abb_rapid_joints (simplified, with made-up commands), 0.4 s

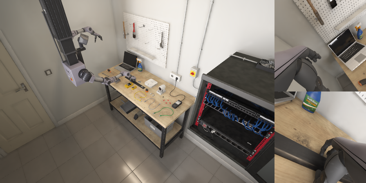R joints 44 -7 46 -15 -55 17, 716 -210 -2, 0 0 -100, 99 -15 0, 24, tips 14 21 109, 23 75 109, 5 44 70, -11 40 62, -27 37 56. L joints -22 146 67 -22 51 164, 593 425 516, 0 0 -100, -100 0 0, 96, tips 15 12 123, 26 -105 124, 5 -106 125, -16 -106 122, -40 -102 103. Torso joints 514. Base. Camera -450 -1733 1419, 48 59 -65, 75 -66 -5
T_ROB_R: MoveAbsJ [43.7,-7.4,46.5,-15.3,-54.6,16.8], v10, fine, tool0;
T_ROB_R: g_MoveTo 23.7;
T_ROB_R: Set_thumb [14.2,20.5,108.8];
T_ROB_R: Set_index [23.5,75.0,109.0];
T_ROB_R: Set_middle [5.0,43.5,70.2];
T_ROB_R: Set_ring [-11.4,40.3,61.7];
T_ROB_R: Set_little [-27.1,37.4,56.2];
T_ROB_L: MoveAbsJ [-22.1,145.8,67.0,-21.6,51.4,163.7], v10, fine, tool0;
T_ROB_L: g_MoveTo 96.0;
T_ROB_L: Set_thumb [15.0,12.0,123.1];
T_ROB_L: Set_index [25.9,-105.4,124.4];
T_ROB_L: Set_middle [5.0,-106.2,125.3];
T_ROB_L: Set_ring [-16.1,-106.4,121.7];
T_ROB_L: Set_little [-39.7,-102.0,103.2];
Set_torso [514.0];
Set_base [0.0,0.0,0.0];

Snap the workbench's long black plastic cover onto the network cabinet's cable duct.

T_ROB_R: MoveAbsJ [43.7,-7.6,51.5,-14.7,-59.5,15.3], v80, fine, tool0;
T_ROB_R: g_MoveTo 8.9;
T_ROB_R: Set_thumb [17.9,46.5,97.9];
T_ROB_R: Set_index [21.5,49.9,97.4];
T_ROB_R: Set_middle [5.0,43.5,65.7];
T_ROB_R: Set_ring [-11.5,41.5,57.2];
T_ROB_R: Set_little [-27.1,37.9,53.2];
Set_base [0.0,-0.2,0.0];
